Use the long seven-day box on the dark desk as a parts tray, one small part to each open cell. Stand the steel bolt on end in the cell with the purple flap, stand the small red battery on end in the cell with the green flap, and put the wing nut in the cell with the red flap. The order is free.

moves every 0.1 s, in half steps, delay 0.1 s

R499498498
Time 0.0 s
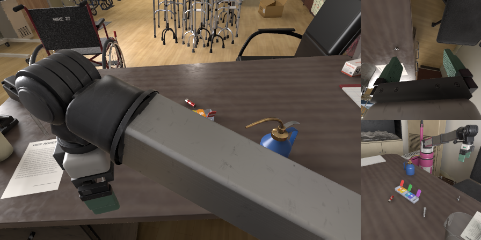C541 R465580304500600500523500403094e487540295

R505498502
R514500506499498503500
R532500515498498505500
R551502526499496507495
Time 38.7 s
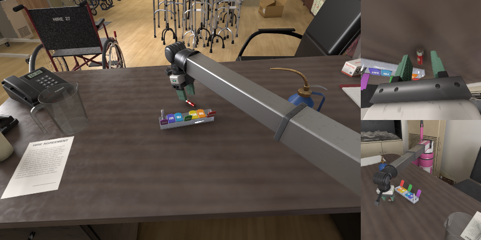C541 R502632442519597483565501576035e508587431

R501522497
R499518498
R499510498
R501504497
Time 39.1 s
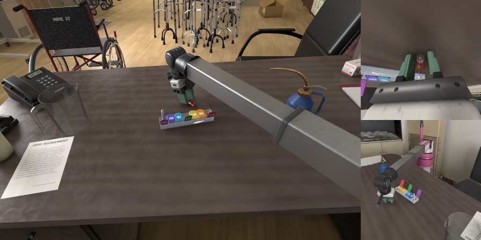C541 R502637442519597483565501576032e509592431

R501500497500500500497
hold
R500496500500500500471
hold
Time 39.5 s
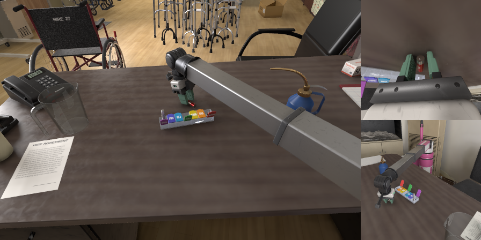C541 R502638442519597483565501576016e509593431

hold
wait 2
R499492498503498501500
R499486498504496503500
R498480496506490508500
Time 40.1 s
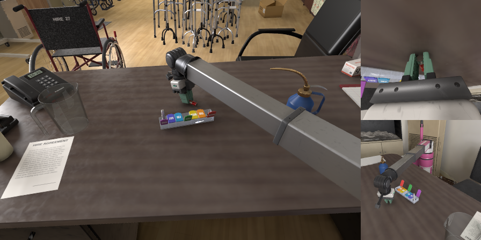C541 R502638442519597483564501577015e509592431

R498476492513480516500
R496474488518468527500
R495474482520460535500
R495474476519454542500
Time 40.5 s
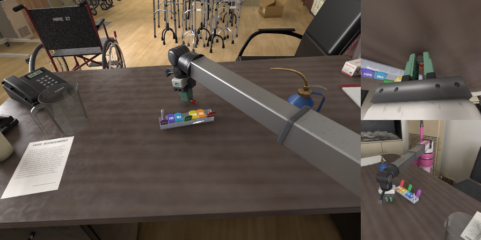C541 R501634441510599493553501585015e513588425

R494472470519450546500
R492468466515450551500
R491466460510450551500
R492464457504450552500
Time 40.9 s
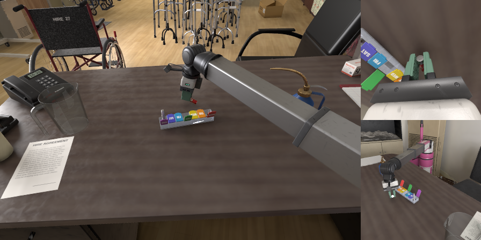C541 R500628436477597504519501598015e527584414

R494464454499448552500
R496466453495448552500
R495468451490448552500
R496472453485448550500
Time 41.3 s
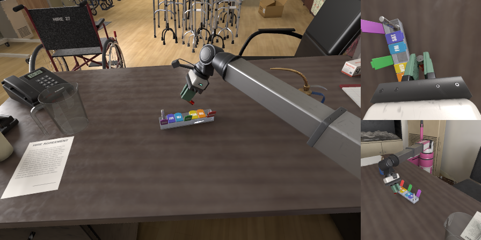C541 R499622426443582489481501598015e542585411

R500478455480448548500
R501486457475448544500
R502492463472450541500
R503496470472454537500
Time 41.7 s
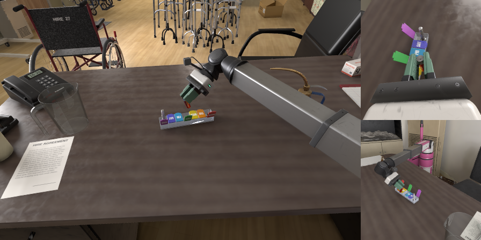C541 R499617417429555455446500584015e548593418

R504502478474460529500
R502502486480470519500
R501502493488482511500
R502500495494492505500
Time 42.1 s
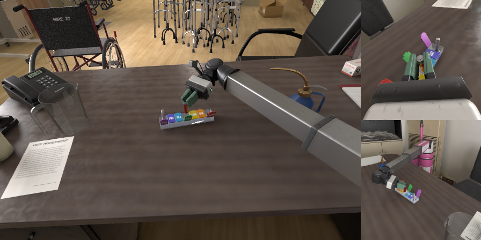C541 R499618412437529428425499566015e544605426

R501498497
hold
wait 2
R498498496
R496502497
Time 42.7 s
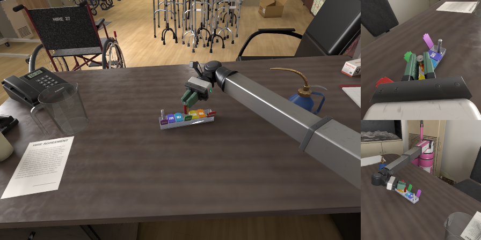C541 R500618412439525425422499563015e544607427

R496504497
R497506499
R497508499
R497508499
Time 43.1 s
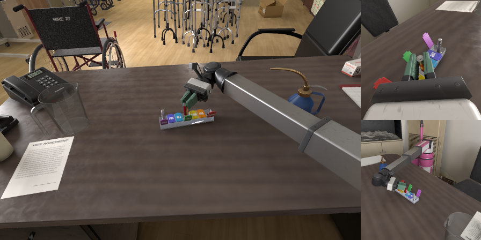C541 R499620412439525425422499563015e543608427

R499508498
R499508498
R499508498
R499508498
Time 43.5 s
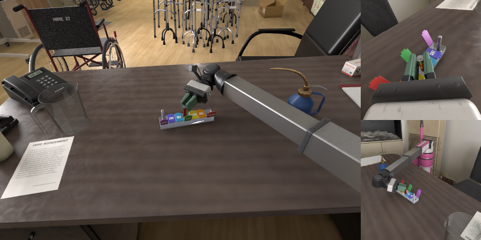C541 R499622412439525425422499563015e543610427

R501508497
R501508497
R499508498
R499508498
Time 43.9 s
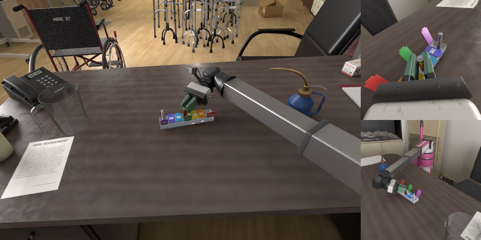C541 R499624412439525425422499563015e543612427

R499508498
R499504498
R499502498
R499496498
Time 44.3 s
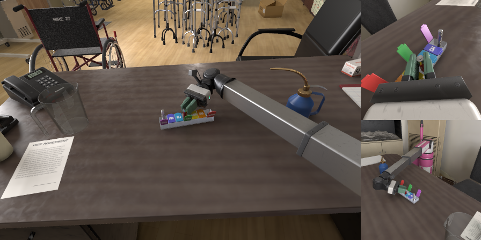C541 R499626412439525425422499563015e543614427

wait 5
R501498497499500498514
hold
hold
R499496498
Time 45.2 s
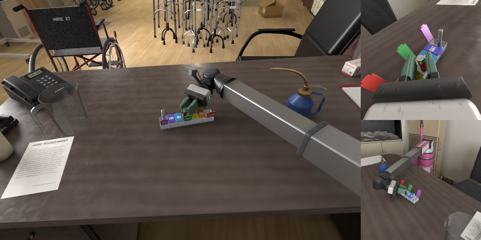C541 R499626412439526425423500563029e543614427

hold
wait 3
R504492503
R505486506502500499500
R509474509506500495500
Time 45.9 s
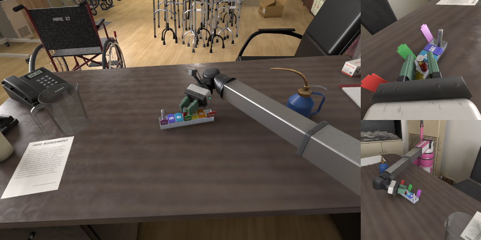C541 R499626412439526425423500563029e543614428

R512458510512500489505
R516438510524500481500
R521420507533502472511
R530410501539504467500
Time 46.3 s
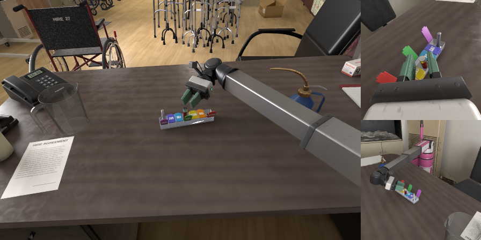C541 R502618414441537428423500563034e544601428

R539406498541508466507
R552410496538512465500
R563416497535516467506
R576426495529522469500
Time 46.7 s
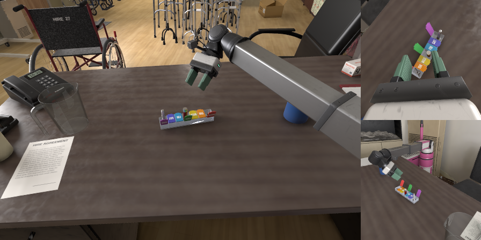C541 R510599415451569447426500568047e548570420

R585434495526526471506
R595442492520528474500
R599450492517532476505
R604460492514536479500
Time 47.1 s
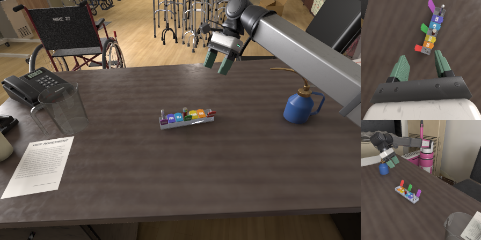C541 R528585414460587470440501580059e561550409

R606466493510540484505
R609474494505544488500
R611480493503546492505
R611488493502546495500
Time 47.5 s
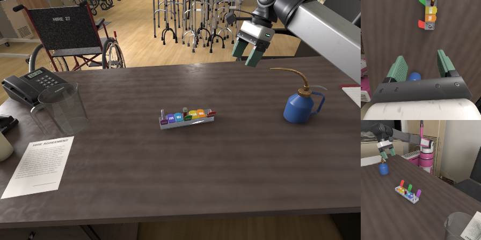C541 R551579413465593487466500594069e580541399

R608494492502544495500
R611500493501540497500
R611504493499538498504
R608512492500534500500
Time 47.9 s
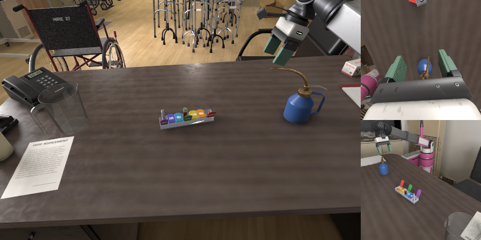C541 R575578413466594499498500600074e602540392

R606520492502528499500
R602530489502520499500
R592538487499514498500
R577548488
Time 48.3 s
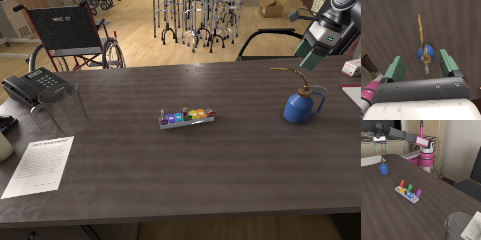C541 R597582411466594507519500598078e622545386

R558552491
R534550492502500499500
R515542495
R501528497
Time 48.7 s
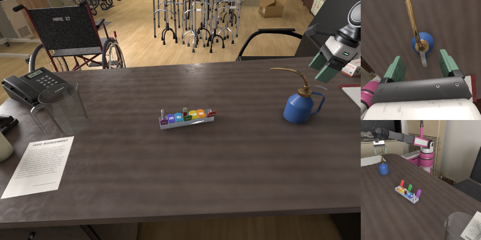C541 R610594410467594507522500597078e634555383

R495516498
R495506498
hold
hold
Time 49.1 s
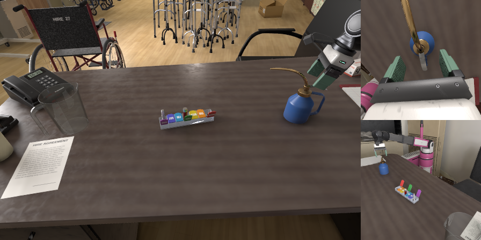C541 R610599410467594507522500597078e634560383

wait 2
R497506499500500500497
R493516499500500500490
R489530501
R487540502500500500482
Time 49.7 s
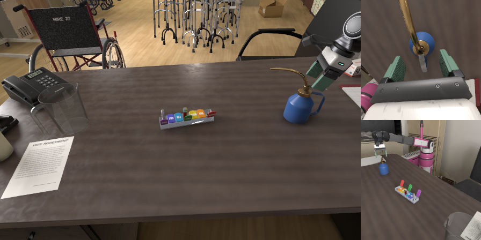C541 R610601410467594507522500597078e633562383

R487540502
R487536502500500500481
R489524501
R493512499
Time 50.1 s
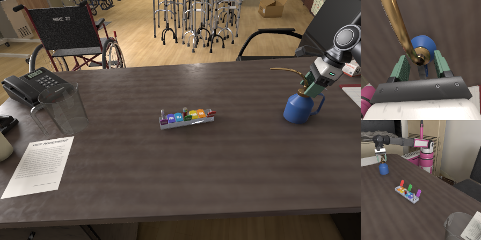C541 R607610411467594507522500597056e631570384

hold
hold
R499496498500500500480
hold
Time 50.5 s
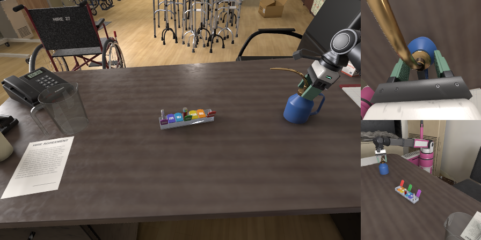C541 R606612411467594507522500597056e630571384

R499498498
hold
R499498498502500499493
R499498498500500500504
hold
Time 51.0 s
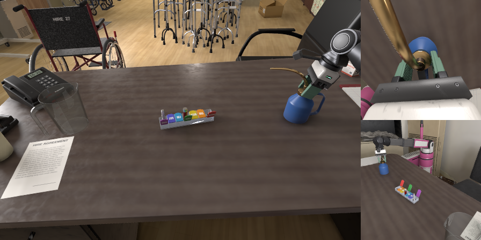C541 R606612411467594507522500597043e630571384

hold
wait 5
R499492498
R498488496
R492480488500496500500
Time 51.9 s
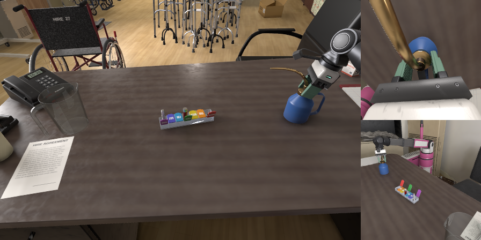C541 R606611411467594507522501597043e630571384

R484474477502492499500
R471474461502486499500
R460474447500482500500
R449480434499476503500
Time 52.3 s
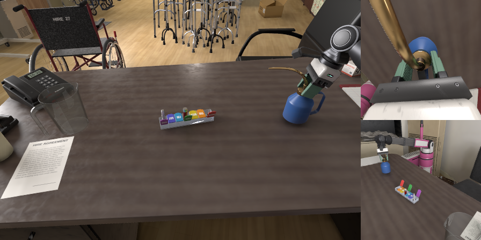C541 R602607405467594505515500599043e627568381

R442488426501472502500
R439494419500470500500
R438494417500470500500
R439496419498470501500
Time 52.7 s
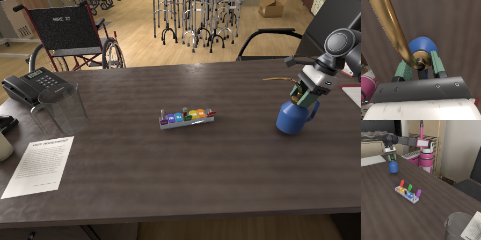C541 R590606390467594498495500600043e618566370

R437496420498470501500
R440496421500470500500
R442496424500472500500
R447502430500474500500
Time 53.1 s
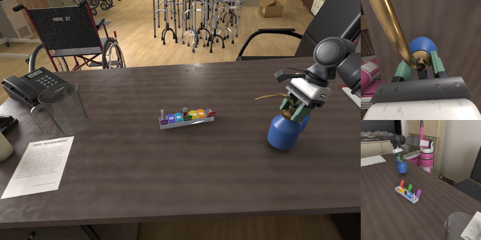C541 R577606373468594491473500596043e606567358

R453506438501478502500
R467510452501484502500
R477510467500488500500
R487508482
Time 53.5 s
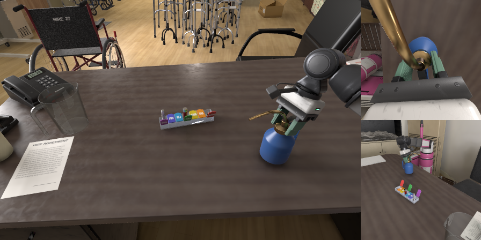C541 R569608361469594486459500591043e597569348

R494506492
hold
hold
hold
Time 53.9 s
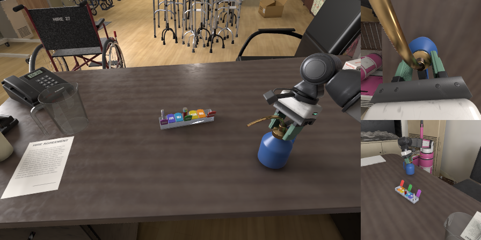C541 R567610360470594486458500591043e596570347

hold
hold
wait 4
R501498497
R501500497
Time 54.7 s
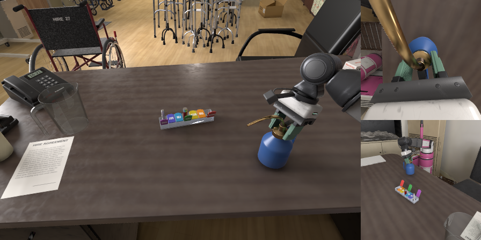C541 R567610360470594486458500591043e596570347

R500502500
R499502498
R499502498
R501502497
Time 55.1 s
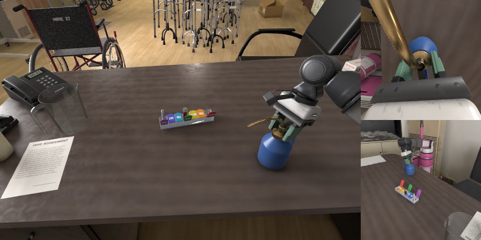C541 R567611360470594486458500591043e596571347

R501500497
R499496498
hold
hold
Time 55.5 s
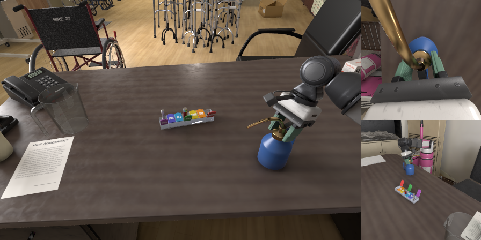C541 R567612360469594486458500591043e596572347

hold
hold
hold
R501496497498498501537
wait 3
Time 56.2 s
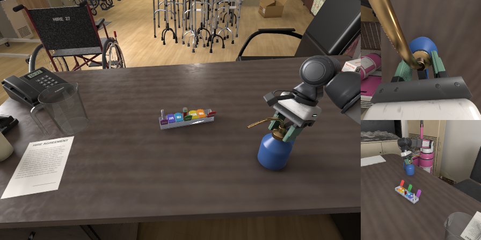C541 R567612360469594485457501590058e596572347

R499498498
hold
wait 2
R502490499
R504482500500500500503
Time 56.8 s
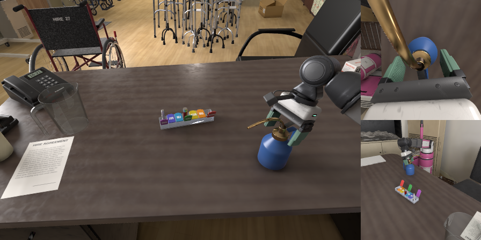C541 R567612360469594485457501590080e596572347

R508470503
R512456505500500500506
R517438507
R522424509
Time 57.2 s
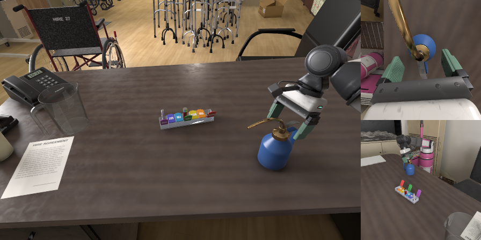C541 R570604361469594484457501590086e597567348

R525414510
R526410512500500500504
R522418509
R519430506
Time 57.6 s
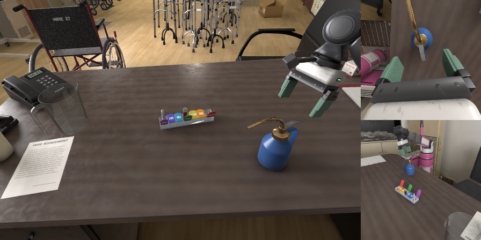C541 R575587364469594485457501590090e602552351

R513450504
R508468503
R503484501
hold
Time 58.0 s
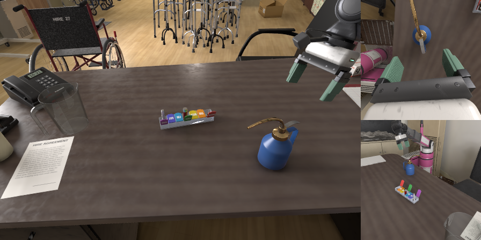C541 R578577365469594484457501590090e604542353

hold
hold
hold
hold
